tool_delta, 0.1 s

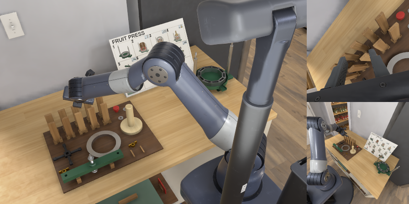R -331 810 895, -27 75 60, 95 32 3, 43. Base. Camera 1041, -3 68 73, 100 4 0

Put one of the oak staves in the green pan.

R486445530506507473500 B500500500
